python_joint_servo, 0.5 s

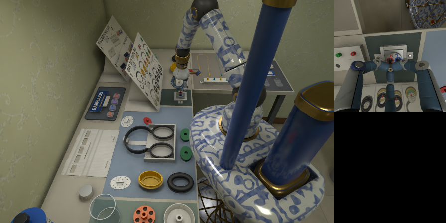R joints -9 46 -12 104 15 32 -129, 523 -2 52, 0 -1 -100, -44 90 -1, 7, tips 0 -11 133, 10 6 133, -10 6 133. Torso joints 593. Base. Camera -355 527 843, 65 -32 -69, -45 -89 0
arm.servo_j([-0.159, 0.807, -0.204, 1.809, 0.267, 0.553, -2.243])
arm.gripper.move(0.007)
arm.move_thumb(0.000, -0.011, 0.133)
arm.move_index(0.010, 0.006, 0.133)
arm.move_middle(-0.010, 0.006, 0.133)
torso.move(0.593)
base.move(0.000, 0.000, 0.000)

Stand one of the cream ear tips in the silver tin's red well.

arm.servo_j([-0.142, 0.852, -0.183, 1.798, 0.274, 0.510, -2.250])
arm.gripper.move(0.000)
arm.move_thumb(0.000, -0.008, 0.131)
arm.move_index(0.005, 0.003, 0.129)
arm.move_middle(-0.005, 0.003, 0.130)
